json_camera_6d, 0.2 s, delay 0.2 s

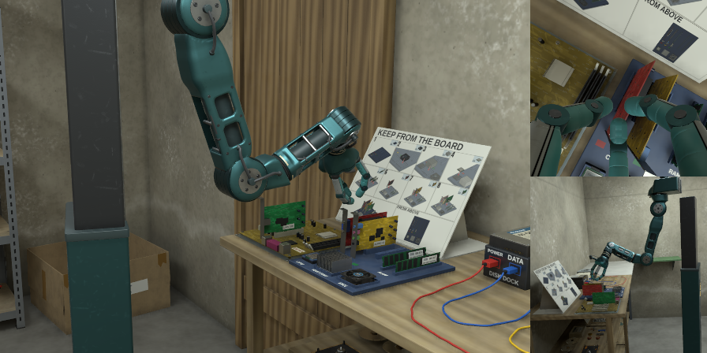R 212 44 1652, 36 77 53, 54 29 -79, 16, tips 0 -16 153, 14 8 152, -14 8 153. Base. Camera 522, 0 -98 -21
{"arm": {"position": [0.212, 0.044, 1.652], "rotation": [0.759, -0.570, 0.314, 0.545, 0.292, -0.786], "gripper": 0.016, "thumb": [0.000, -0.016, 0.153], "index": [0.014, 0.008, 0.152], "middle": [-0.014, 0.008, 0.153]}, "base": [0.000, 0.000, 0.000]}

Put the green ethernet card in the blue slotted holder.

{"arm": {"position": [0.127, 0.017, 1.702], "rotation": [0.731, -0.652, 0.199, 0.586, 0.451, -0.673], "gripper": 0.016, "thumb": [0.000, -0.016, 0.153], "index": [0.014, 0.008, 0.152], "middle": [-0.015, 0.008, 0.152]}, "base": [0.000, 0.000, 0.000]}
